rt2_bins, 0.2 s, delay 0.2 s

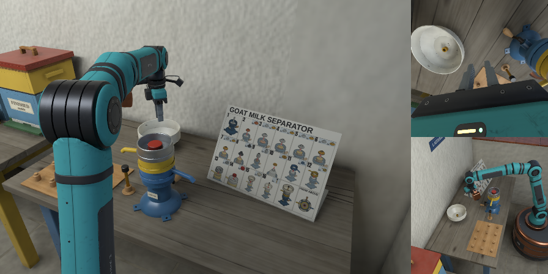R 762 248 222, -1 0 -100, -72 -69 1, 24. Camera -103 -331 724, 79 35 -50, 41 -91 0

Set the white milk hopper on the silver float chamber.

0 141 135 102 128 128 128 199
